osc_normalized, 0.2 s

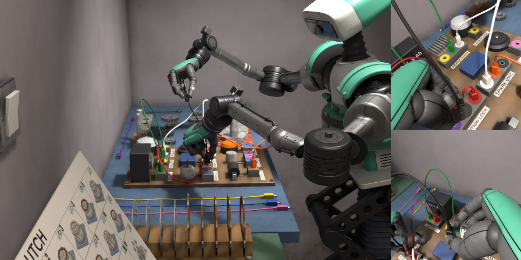R 536 -119 199, -20 71 -67, 97 26 -1, 1, tips 15 36 124, 16 59 125, 7 44 66, -10 42 59, -22 41 53. L 480 62 69, -18 -33 -93, -87 49 0, 1, tips 16 -34 124, 17 -55 126, 6 -45 63, -10 -43 56, -22 -42 51. Base. Camera 494 1531 591, 1 -96 -29, -100 0 -2

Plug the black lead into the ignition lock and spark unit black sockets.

[0.000, 0.000, 0.000, 0.000, 0.000, 0.000, 0.99, 0.000, 0.000, 0.000, 0.000, 0.000, 0.000, 0.000, 0.000, 0.000, 0.000, 0.000, 0.000, 0.000, 0.000, 0.000, -0.001, -0.006, -0.004, 0.034, -0.056, -0.007, 1.00, 0.000, 0.000, 0.000, 0.000, 0.000, 0.000, 0.000, 0.000, 0.000, 0.000, 0.000, 0.000, 0.000, 0.000, 0.000, 0.000, 0.000, 0.000]
